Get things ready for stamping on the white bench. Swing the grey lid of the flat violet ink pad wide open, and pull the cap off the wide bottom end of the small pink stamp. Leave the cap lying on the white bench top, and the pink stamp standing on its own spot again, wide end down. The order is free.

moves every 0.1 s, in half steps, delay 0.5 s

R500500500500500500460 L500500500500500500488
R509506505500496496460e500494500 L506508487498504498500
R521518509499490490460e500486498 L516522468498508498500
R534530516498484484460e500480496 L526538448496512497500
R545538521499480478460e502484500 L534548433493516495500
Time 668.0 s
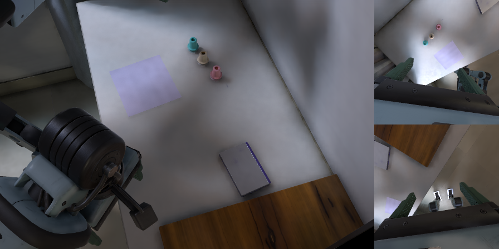C561 R473647296500600500452500412110e423619245 L497632414501600500452500412110e456611470

R552540526499478474500e503502506 L539554425493520493500
R552542526499476474500e505516509 L539556423493520493500
R552542526499476474500e503526510 L539556423491520493500
R552544528499476474500e504540514 L539558423491520493500
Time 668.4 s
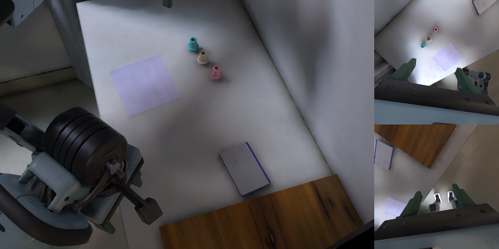C561 R476649297505600500456502410068e423618245 L499635409502600498448499414098e457609470

R550542528499476472500e502540514 L541556422491520491500
R548544526497476474500 L539556423491520491500
R550542528499474474500 L539558423491520493500
R550544528499474472500 L539560425491520493500
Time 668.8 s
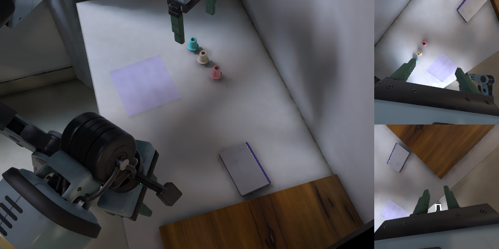C561 R486657302521598500471507405035e423617246 L506645395505600494438499421098e464598464

R548544526499476472500 L539558425491520493500
R546544527499476474500 L537560425491520491500
R544546527499476474500 L537562427491520491500
R544548527499476474500 L537562427491520493500
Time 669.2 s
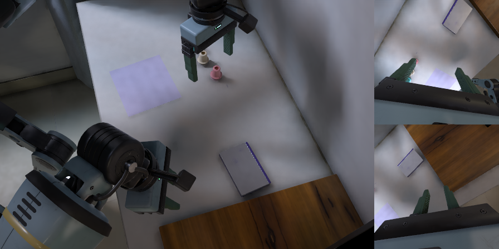C561 R498668308541591505492508401035e424625249 L516659376509599487426498433098e474589451

R537546524499478474500e498530514 L534562433493518493500
R530542518499480478500 L527558444493516493500
R520534514500484482500 L519546459493514495500
R511524509499490488500 L511534474496510497500
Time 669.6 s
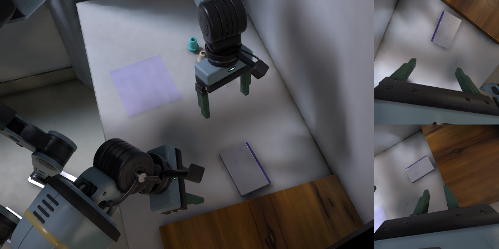C561 R508677314556582512512507401035e424632252 L524672360511597480416498445098e484588436

R504514503499494494500 L507520489
R502506502 L503508496
L502502500
hold
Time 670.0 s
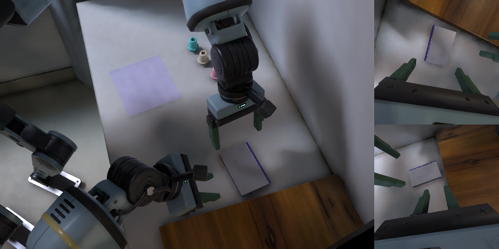C561 R515686318566573520527502404035e423639255 L530684347512596474410499456098e491595422

hold
R504518501500502498464 L498520500500502500492
R510536503 L496538500
R508542503 L498542500
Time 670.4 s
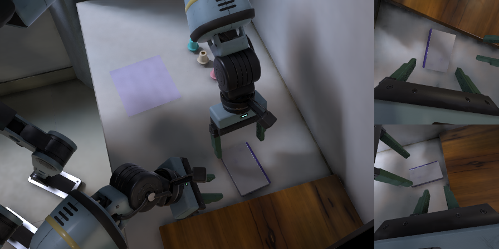C561 R517690319569569524533500405035e422641256 L532689344512595472408500460098e493598418

R506532501 L500532500
R504524501 L500524500
R506514501 L500516500
R504508501 L500508500
L500502500500500500497
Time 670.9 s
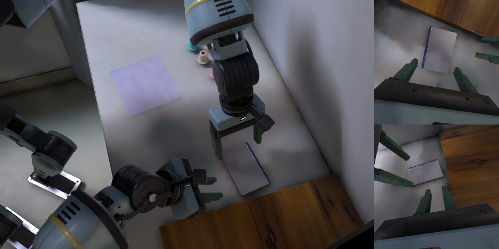C561 R518693319569568523532500405027e422644258 L531692344512595472408500461090e493600417

hold
L500500500500500500482
hold
hold
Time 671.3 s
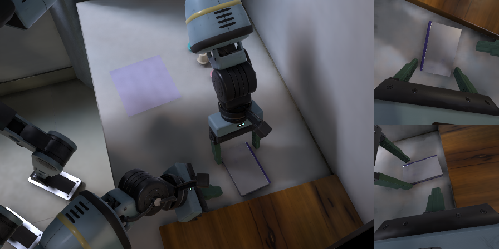C561 R519699320569568523532500405000e422646261 L531699344512595472408500461090e494603415

hold
L500500500500500500492
hold
hold
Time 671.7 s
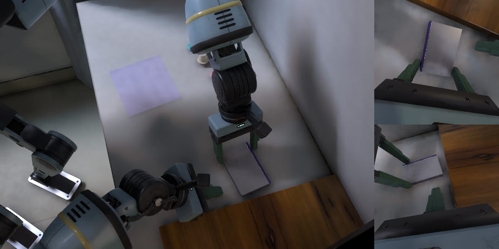C561 R520700320569568523532500405000e422647261 L531699344512595472408500461076e494603415

L490494497495502509500
L479488496492506519500
R506500501 L479490496491508521500
R513500504 L483496496492506519500
R519500508 L490500499496504515500
R521500509 L496498500497502508500
R515500504 L500496500495500511500
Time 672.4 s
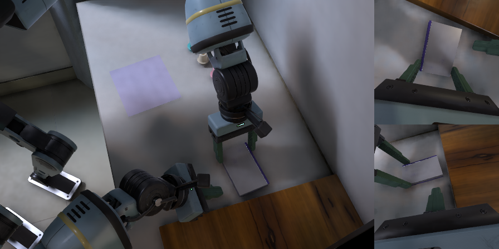C561 R520700320569568523532500405000e422647261 L530699344509595470408497461075e494604416

L500494498492500517500
L498492496491502521500
L500490498491502523500
R500502502 L500490500489502528500
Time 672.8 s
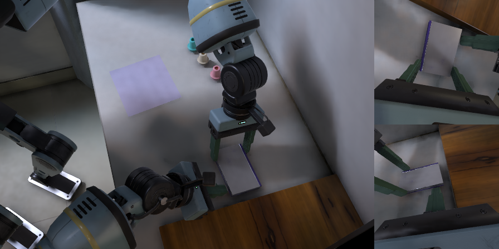C561 R523700321569568523532500405000e423646264 L527697343494594465408482466075e493608419

L500490500490502530500
L500494498492502519500
hold
R500498500
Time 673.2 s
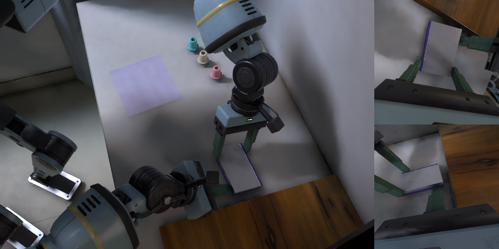C561 R524700321569568523532500405000e424646266 L528696343483590461411469467075e493611419

hold
R500500500
R492498499
R487496496e496496482
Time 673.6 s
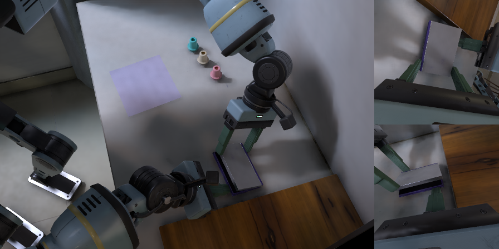C561 R524700321569568523532500405000e424646266 L528695344469584455417453469075e494617416

R494494497
R508488503
R519488508
R525490509 L500500502500500500514
R517494506 L500500500500500500508
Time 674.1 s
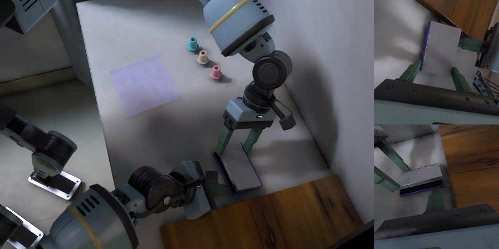C561 R523699321569568523532499405000e424646265 L528694343468584455417453470075e494617416

hold
hold
R502498500502502500500 L500498500500500500509
R510486503503504494500 L500494502503498494500
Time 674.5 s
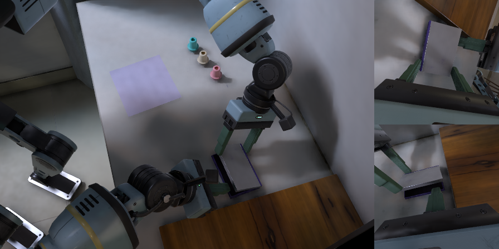C561 R524697322569568523532500405000e425644265 L528694343468584456417453470075e494617416

R519472508504506485500 L502490502506496487500
R528466513505510479500 L508486503507496479500
R536468514507510479500 L517484506509500475472
R536474514505510479500 L521482509509500477500
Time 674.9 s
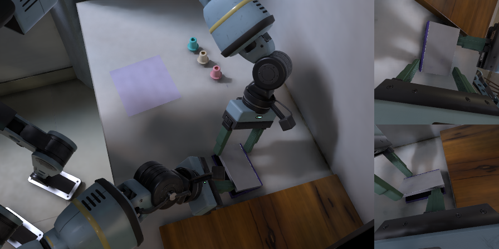C561 R526697322569568523532500405000e426643268 L528694343468584456417453470083e494617416

R531482510504510481500 L525482509506500483460
R511490507502506488500 L527478503503500490460
R489492495 L526476497501500496466
R466488486e486504453 L530486500
